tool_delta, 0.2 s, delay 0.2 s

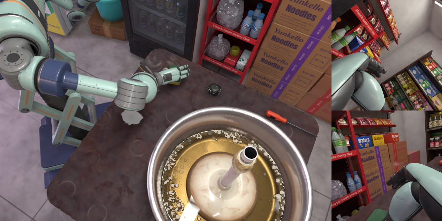R 44 1073 779, 25 64 72, 96 -28 -8, 96, tips 15 -8 124, 21 102 125, 4 102 126, -12 103 121. L -72 690 934, 60 -6 -80, -80 4 -60, 96, tips 15 12 123, 21 -106 124, 4 -106 125, -13 -107 122. Camera 1151, 0 89 46, 100 1 0

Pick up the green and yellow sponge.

R488489523500500500480t500512500i500489500m500489500r499487500 L500500500
